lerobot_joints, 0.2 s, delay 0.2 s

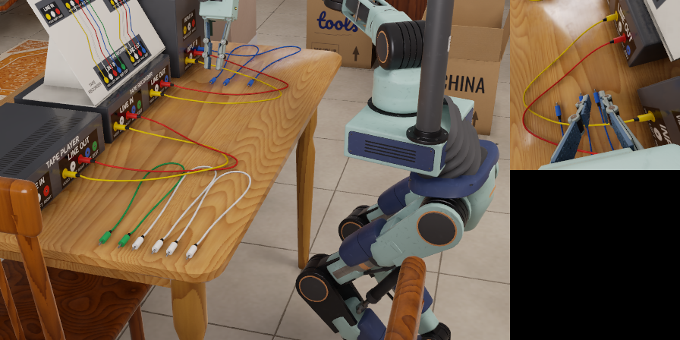R joints 49 86 97 60 -65 99 -88, 608 -103 818, -10 41 -91, 98 22 -1, 21. Torso joints 214. Base. Camera -494 1634 1571, 43 -77 -47, -88 -48 -1
{"j1.pos": 49.5, "j2.pos": 85.7, "j3.pos": 97.5, "j4.pos": 60.2, "j5.pos": -64.8, "j6.pos": 98.8, "j7.pos": -87.7, "grip.pos": 15, "t1.pos": 213.6, "forward.pos": 0.0, "left.pos": 0.0, "turn_left.pos": 0.0}

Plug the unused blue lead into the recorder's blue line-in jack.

{"j1.pos": 49.9, "j2.pos": 87.3, "j3.pos": 95.9, "j4.pos": 60.9, "j5.pos": -65.4, "j6.pos": 96.6, "j7.pos": -88.1, "grip.pos": 15, "t1.pos": 213.6, "forward.pos": 0.0, "left.pos": -0.1, "turn_left.pos": 0.0}
